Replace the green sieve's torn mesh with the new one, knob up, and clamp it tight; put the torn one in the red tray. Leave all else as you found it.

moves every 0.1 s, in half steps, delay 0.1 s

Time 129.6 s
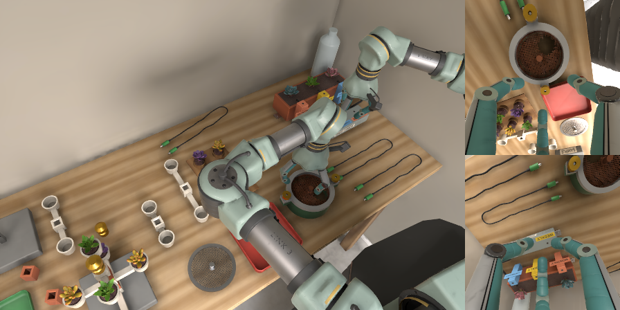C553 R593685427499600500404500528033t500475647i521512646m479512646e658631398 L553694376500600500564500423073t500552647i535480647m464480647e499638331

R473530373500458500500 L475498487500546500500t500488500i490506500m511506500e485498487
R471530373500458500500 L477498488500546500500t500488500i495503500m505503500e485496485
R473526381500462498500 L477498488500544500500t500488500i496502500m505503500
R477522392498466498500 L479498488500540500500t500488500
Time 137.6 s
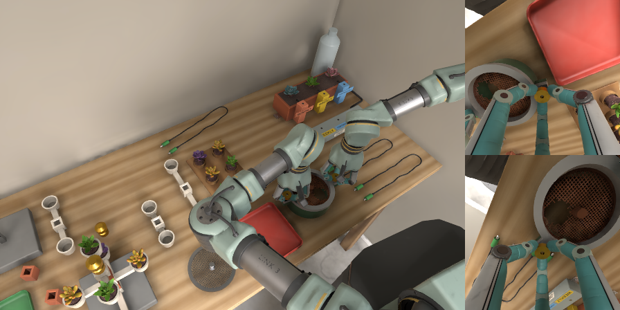C553 R584712389500600500439500579018t500483646i514509645m484509646e646619395 L545712373500600500421500438019t500517647i516492646m485491646e496661323

Li485507492m512508493
Rt500511495i486493493m516491491 Lt500491496i489506494m509506495
R502494498500506500500t500504499i495498498m506497498 L502496498500506500500t500497499i496502499m503502499
R502494500500516502500t500499500i501500500m499500500 L502494498500516500500t500501500i501500500m499500500
R502494500500538502500t500498500i502501500m498501500 L502494498500538500500t500502500i502499500m498499500
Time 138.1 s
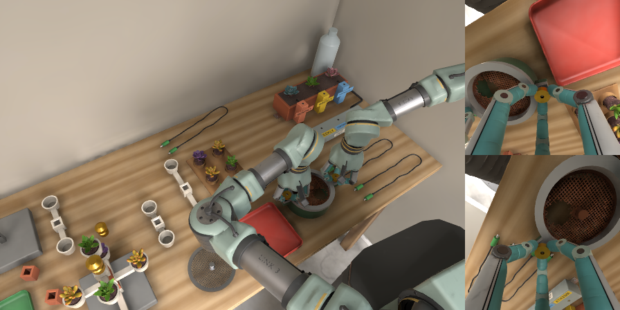C553 R584712388500600500439501579019t500483646i514509646m483509646e646619395 L545712373500600500422500438020t500518647i516491646m484491646e496661323

R502496500500562500500t500497499i503502499m497501499 L502496498502562500500t500503500i503498500m498498500
R502496500500592500500t500497499m498501499 L502496498502592500500t500504500i503498500m498498500
R502498500500616500500m498501500 L502496498500616500500m498498500
R502496500502630500500i501501500 L502496500500630502500m499499500
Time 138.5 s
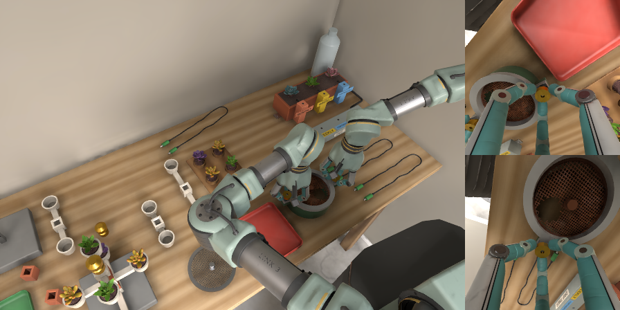C553 R584711389500600500467500595026t500480646i517510645m481511646e646620395 L545712373501600501406501466027t500521647i519490647m482489646e495658324

R502498498500634500500t500499501i502501501 L502498500500634502500i501499500m499500500
R502498498500636500500t500498501 L502498498500634500500m499500500
R502498498500636500500i502501501 L502496498500636500500
R502498498500636500500 L500496498500636500500
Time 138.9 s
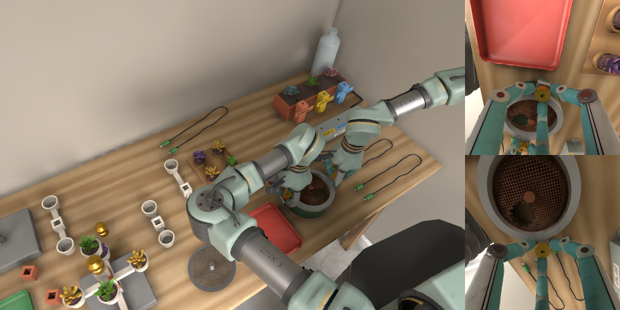C553 R584711389500600500544500590029t500478646i519511646m480511646e648624396 L546712373500600500410500544030t500523647i520489647m480489646e494650325

R502498498500636500500 L502496498502636500500
R502498498500636500500 L502498498500636500500
R502498498500636500500 L502498498500636500500
R502496500500636500500 L502498498500636502500
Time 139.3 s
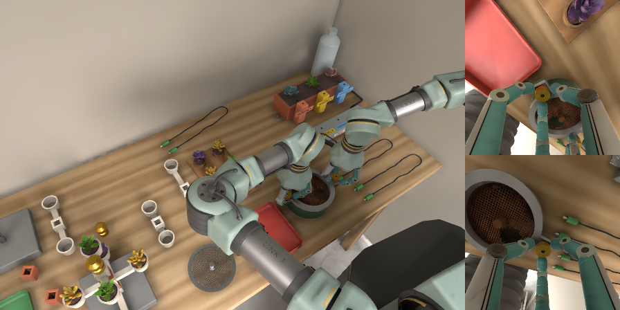C553 R584711389500600500596500529030t500477647i520512646m480511646e650628397 L545711373501600500471500596031t500523647i520488647m480488646e494643326

R502498498500636500500 L500496498502634500500
R502498498500636500500 L502496498502634500500
R500498498502634500500 L500496498500636500500
R502498498500634500500 L502498498500636502500
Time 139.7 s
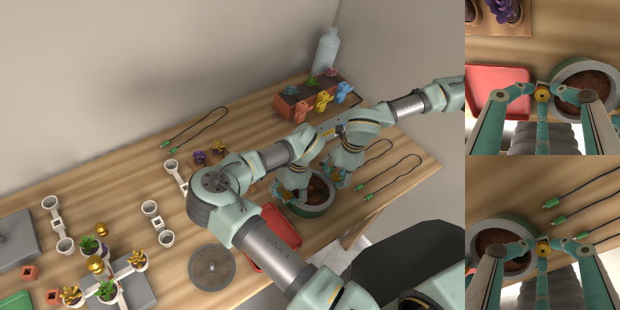C553 R584711389500600500586500449031t500477647i520512646m480511646e651632397 L545711373500600500549499587031t500523647i520488647m480488646e494637326

R502498498500636500500 L502498498500636502500
R502498498500636500500 L502498498500636500500
R502496498500636500500 L502498498500636500500
R500496498500636500500 L500496500500636500500
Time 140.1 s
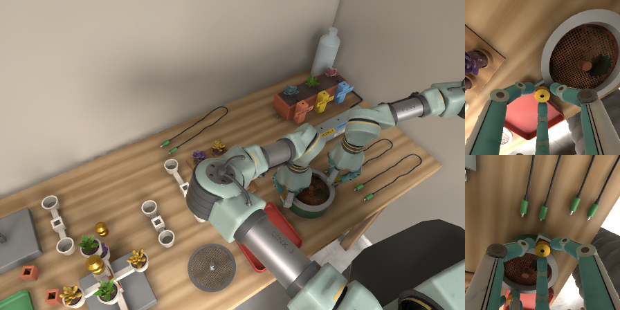C553 R584712389500600500522500403031t500477647i520512646m480511646e653638398 L546712373500600500597500523031t500523647i520488647m480488646e496632327

R502498498500636500500 L500496498500636500500
R500498498500636500500 L502496498500636500500
R502498498500636500500 L502498498500634500500
R502498498500636500500 L502498498500636500500
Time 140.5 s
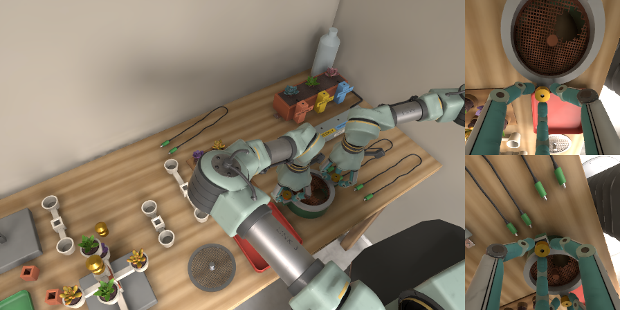C553 R584711389500600500444500417031t500477647i520512646m480511646e653644397 L545711373500600500583500445031t500523647i520488647m480488646e497627328

R502498498500628500500 L502498498500628500500
R502498498500590500500 L500498498500590500500
L502496498500546500500
L500498498
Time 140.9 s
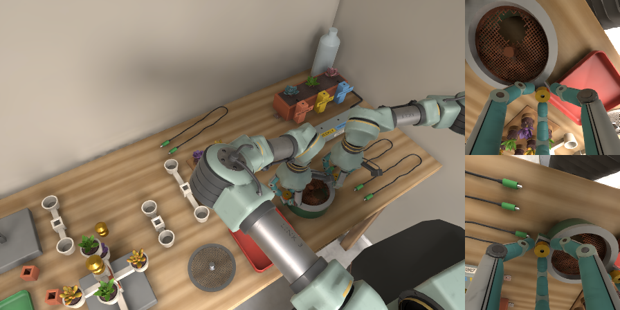C553 R584711389500600500402500478031t500477647i520512646m480511646e654650397 L546711373500600500523500403031t500523647i520488647m480488646e498623329

hold
hold
Rt500504500i497498500m503499500 Lt500495500i496502500m503502500
Rt500505500m504498500 L502498498500498500500t500494500i495503500m504502500
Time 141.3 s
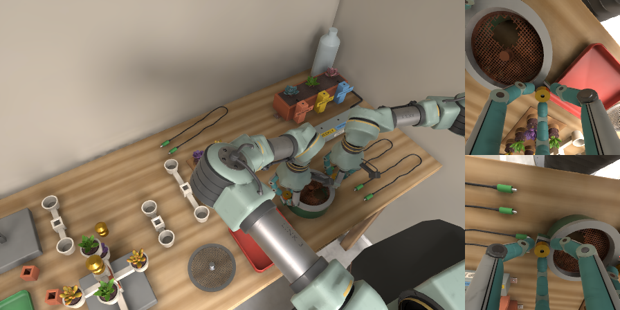C553 R584711389500600500401500483030t500477647i520512646m480511646e654651397 L545711373500600500517500402031t500523647i520488647m480488646e499623329

R500498498500496500500t500505500i496497500 L502498498500496500500t500494500
R500498498500492500500t500505500i496497500m504498500 L502496498500492500500t500499499i495503499m504502500
R500498498500484500500t500500499i496498500m500501500 L502496498502484500500i499501499m504502500
R500498498500474500500t500500499i496498500 L500498498502474500500t500495498i495503498m504502498
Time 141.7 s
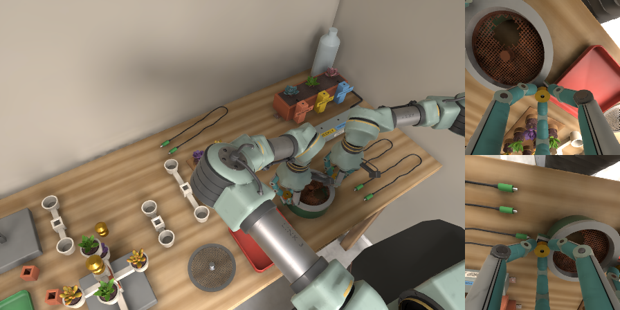C553 R584711389500600500402500480022t500481647i516509647m483510647e654650397 L546711373500600500520500402023t500519647i516491647m483490647e499623329

R500498498502456500500t500506497i495497497m506497497 L500498498500456500500t500489496i490506495m510506495
R500496498502434500500t500511496i491494494m512493494 L502498498500434500500t500488496i487506494m511507494
R502496500502406500500t500508498i495495497m508495497 L502498500500406500500m510508494
R502496498500384500500t500508497i494493496m509495496 L502496500500386500500
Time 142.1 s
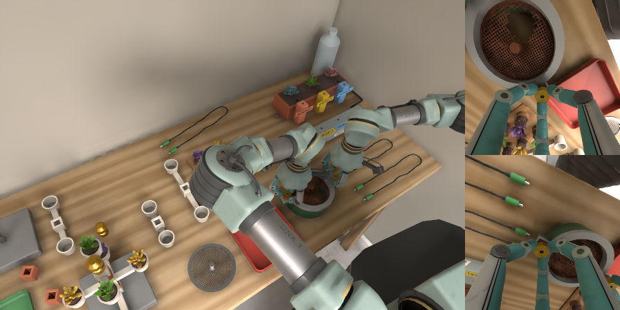C553 R584712389500600501412500453020t500482646i514510646m484510646e654648397 L546711373500600500548500412020t500517646i516492647m484490647e498624329

R502496498500372500500t500510496i493492495m510494495 L500496498500372500500t500491496
R502496498500368500500i491492495m510493495 L500496498500368500500m511508494
R502496498500366500500i492492495 L500498498500366500500
R501496496500366500500t500511495i491491494m511493494 L502496498500366500500t500490495i486506493m512509493e493532497
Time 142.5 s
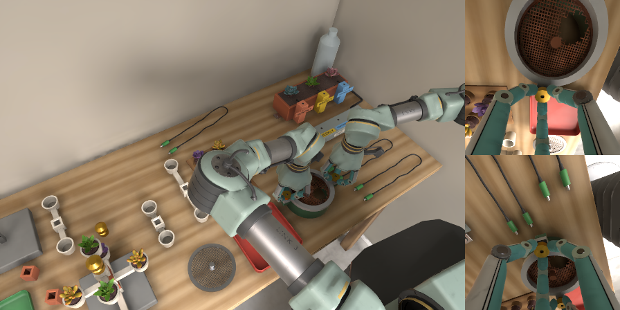C553 R584712389500600501468500405019t500482647i514509646m484510646e653643397 L545711373500600500595500469020t500517647i515492647m484490646e497628328

R501496496500366500500t500510496i492492495m510493495 L502496498500364500500t500488495i485507492m514510492
R501496496500366500500 L502496498500364500500t500487494i483508491m516511490
R502496498500364500500i492492495 L500496498500366500500t500490495i486507492m514510492
R502496498500364500500i492491495 L500496498500366500500t500491496i487506494m512510493
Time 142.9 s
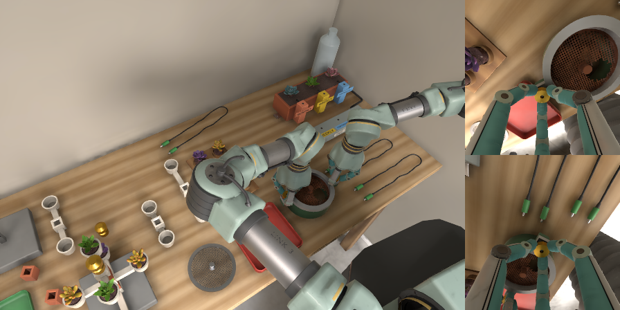C553 R584712389500600500547500412019t500481647i514509646m485509646e652637398 L545711373500600500588500548019t500516646i515491646m484490646e495633327

R502496498500366500500t500511495i491491494 L502496498500366500500t500492496i488505494m511509493
R502496498502366500500t500513494i490490493m511492494 L502496498500366500500
R502496498502366500500t500511496i492491495m509493496 L502496498500366500500t500491496i486506493m513510492
R502496498500366500500 L502496498500366500500t500489495i485508492m515511491
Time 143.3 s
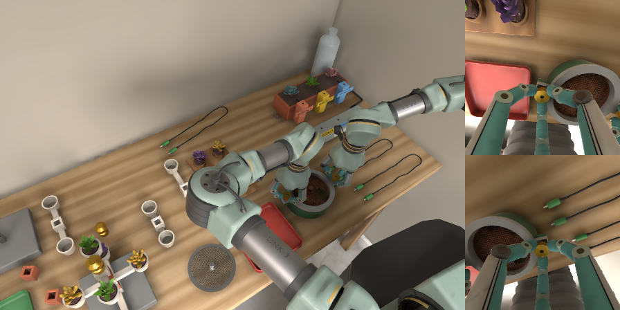C553 R584711389500600500596501473019t500482647i514509646m485510646e651631397 L545711373500600500526500596020t500516646i515491647m484490646e494638326

R500496498500366498500 L502496498500366500500t500488494i483508490m516512490
R500496498500366498500t500510495m509492495 L502496498500366500500
R502496498502364500500 L504496499500366500500i483508491
R502496498500364500500t500511494i490489493m510491493 L504496499500366500500e504546497
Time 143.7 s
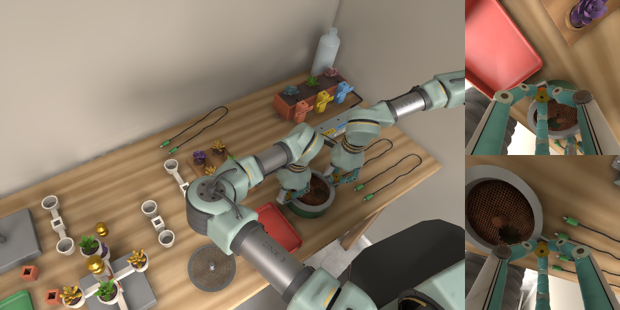C553 R584711389500600500586500551019t500482647i515509646m485510646e649627397 L545711373500600500448500586019t500516646i515491646m484490646e494644325

R502496498500366500500t500513494i488489492m512490492 L504496499500366500500
R500496498500366500500t500514493i487488491m514489491 L504496497500366500500
R500496498500366500500t500514494 L504496497500366500500
R500496498500364500500m513489492 L504496497500366500500
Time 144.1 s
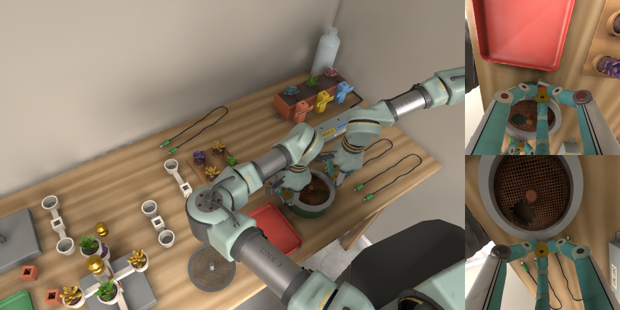C553 R584711389500600500522500598019t500482646i514509646m485509646e648623396 L545711373500600500402500522019t500516646i515491646m484490646e494651324

R500494498500366500500i488488492 L504496497500366500500t500489495i485506492m515511491
R500496498500372500500 L502496498500372500500t500491496i487505493m513510492
R502496500500410500500 L502496498500410500500t500489495i485506492m515510491
R502496500t500510495i494491495m509493495 L502496498500454500500t500492497i489504495m512508494
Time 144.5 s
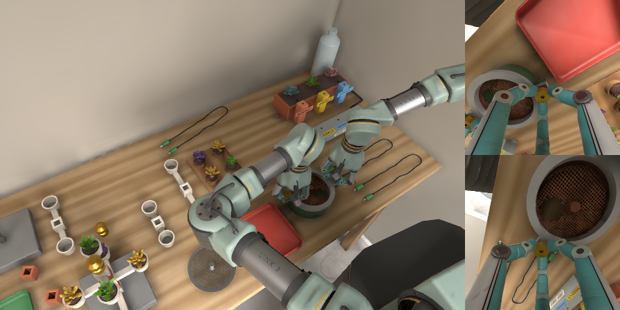C553 R584711389500600500446500584019t500482647i514508646m485509646e646620395 L545711373500600500416500446019t500516646i514491646m483491646e495658324

Lm512508493
Rm508493495 Li489505495
Rt500511495 Lm513509493
hold
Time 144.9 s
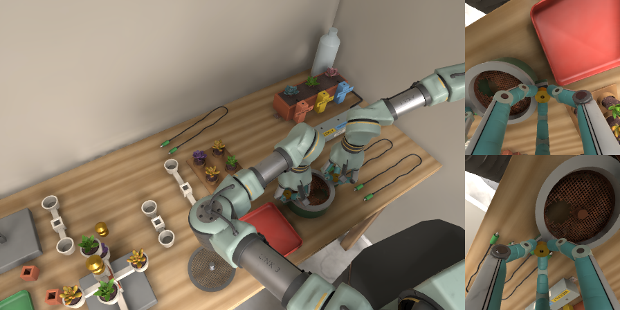C553 R584711389500600500437500577019t500481647i515508646m485509646e646619395 L545711373500600500423500437020t500517647i514491646m483491646e496660324

hold
hold
R503494495
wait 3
R502496500502504500500t500509496i494493496m505495497 L500496498500506500500t500494497i491504496m510506495
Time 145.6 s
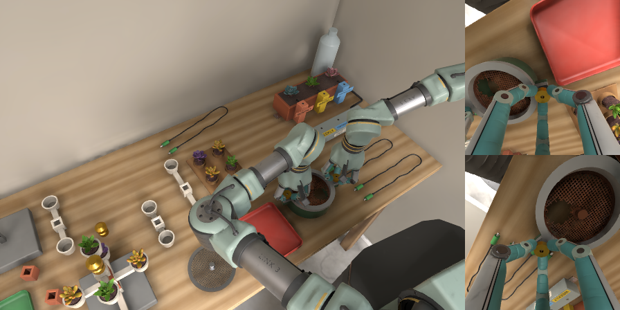C553 R584711389500600500437500578019t500481647i515508646m485509646e646619395 L545711373500600500422500437020t500517647i514491646m483491646e496659324

R502496498502514500500t500503499i498498499m502498499 L500496500500514500500t500498499i497501499m503502499
R504496497500536500500t500499500i501500500m499500500 L500496500500536500500t500501500i501500500m499500500
R504496497500562500500t500498500i502501500m498501500 L500498500500562500500t500502500i502499500m498499500
R504498497500594502500t500497500i503502500m497501500 L502498500500594500500t500503500i503499500m498498500
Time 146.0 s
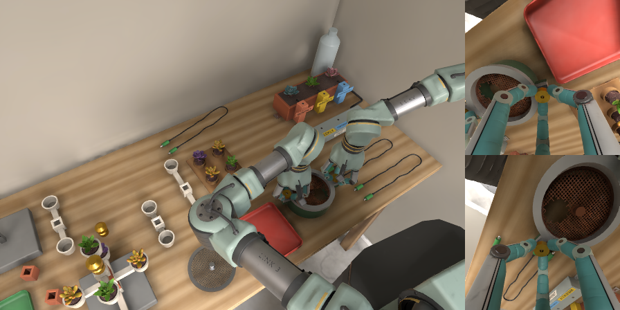C553 R584711389500600500447500585022t500480647i516508646m484510646e646619395 L545711373500600500415500447022t500518647i515490647m481490647e495659324

R502500498500616500500t500497500m497501500 L502498500500616502500t500504500i504498500m497497500
R502500498500630500500 L502498500500630502500t500505500i504498500m497497500
R502498500500636500500i502501500 L502498498500634500500i503499500m498499500
R502498498502638502500i502501500m499500500e505516503 L502498498500636500500m501500500
